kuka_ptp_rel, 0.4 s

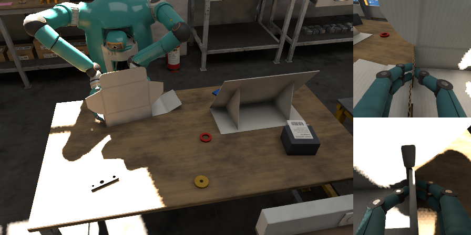R joints 112 45 -122 112 -155 51 30, 568 -94 42, 74 13 -66, 18 -98 1, 10, tips 0 -11 142, 12 17 146, -12 15 145. L joints 99 37 -112 123 -158 100 45, 495 115 54, 87 20 -46, 21 -98 -1, 0, tips 0 9 145, 12 -5 146, -12 -5 146. Torso joints 470. Base. Camera 1594 70 902, -74 13 -66, 17 99 0

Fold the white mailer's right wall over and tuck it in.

R: PTP_REL {A1 -0.24, A2 -0.06, A3 0.05, A4 0.25, A5 -0.31, A6 0.38, A7 0.23}
R: GRIP(14.2)
R: SET_thumb({thumb_x 0.0, thumb_y -9.5, thumb_z 3.8})
R: SET_index({index_x 0.0, index_y -2.9, index_z 1.2})
R: SET_middle({middle_x 0.0, middle_y -2.9, middle_z 1.2})
L: PTP_REL {A1 -0.05, A2 0.05, A3 -0.07, A4 0.07, A5 -0.10, A6 0.03, A7 0.06}
